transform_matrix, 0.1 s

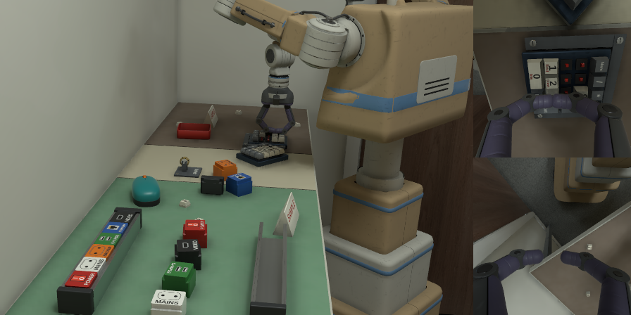R 312 -264 1053, 0 0 -100, 0 100 0, 20, tips 0 -19 130, 0 18 130. L 316 77 878, 0 0 -100, 76 64 0, 0, tips 0 7 127, 0 -5 127. Base. Camera -742 1333 1355, 66 -68 -32, -71 -70 4
right matrix: -1.000 0.002 -0.002 0.312 0.002 1.000 0.002 -0.264 0.002 0.002 -1.000 1.053; gripper: 0.020; thumb: 0.000 -0.019 0.130; index: 0.000 0.018 0.130
left matrix: -0.644 0.765 0.004 0.316 0.765 0.644 -0.005 0.077 -0.006 0.000 -1.000 0.878; gripper: 0.000; thumb: 0.000 0.007 0.127; index: 0.000 -0.005 0.127
base: 0.000 0.000 0.000

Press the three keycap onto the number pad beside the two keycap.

right matrix: -1.000 0.002 -0.003 0.312 0.002 1.000 0.002 -0.264 0.003 0.002 -1.000 1.053; gripper: 0.021
left matrix: -0.643 0.766 0.000 0.315 0.766 0.643 -0.002 0.078 -0.001 -0.001 -1.000 0.869; thumb: 0.000 -0.003 0.123; index: 0.000 0.011 0.119
